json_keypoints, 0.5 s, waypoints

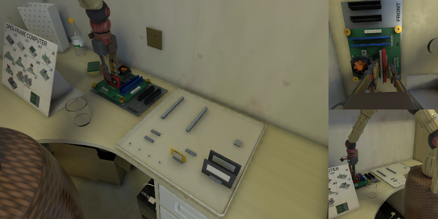R 684 53 865, 0 0 -100, -94 34 0, 26. Base. Camera -2 -407 1379, 70 21 -68, 29 -96 0
{"arm": {"points": [683.0, 53.0, 985.2, 705.1, 45.5, 865.2, 661.9, 61.0, 865.1]}, "base": [0.0, 0.0, 0.000]}

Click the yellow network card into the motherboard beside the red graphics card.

{"arm": {"points": [682.3, 52.1, 1005.2, 700.6, 45.8, 885.2, 664.8, 58.7, 885.1]}, "base": [0.0, -0.1, 0.000]}
